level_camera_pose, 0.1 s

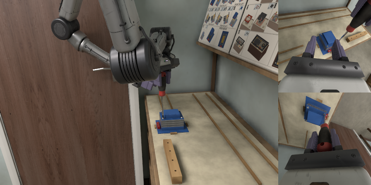R 78 256 813, 1 100 0, -84 0 -54, 33. L 46 304 931, 82 36 -44, -47 0 -88, 45. Base. Camera 489, -2 34 94, 100 5 0
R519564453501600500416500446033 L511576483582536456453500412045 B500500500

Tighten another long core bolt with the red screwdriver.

R520564453500600500410500456000 L512576483
